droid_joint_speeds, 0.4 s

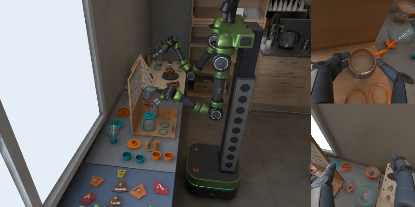R joints 23 22 127 82 -103 71, 597 -220 397, 85 40 -34, 42 -91 0, 126, tips 0 -75 146, 12 74 147, -12 74 147. L joints -1 -8 125 48 -86 70, 522 110 118, 67 -17 -72, -26 -97 -1, 59, tips 0 37 145, 12 -38 147, -12 -39 147. Torso joints 573. Base. Camera 248 1663 1075, 14 -84 -52, -99 -16 -1

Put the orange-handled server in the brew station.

[0.00, 0.00, 0.00, 0.00, 0.00, 0.00, 0.00, 0.000, 0.000, 0.000, 0.000, 0.000, 0.000, 0.000, 0.000, 0.000, 0.00, 0.00, 0.00, 0.00, 0.00, 0.00, 0.42, 0.000, 0.016, 0.000, 0.000, -0.017, 0.001, 0.000, -0.012, 0.001, 0.000, 0.000, 0.000, 0.000]
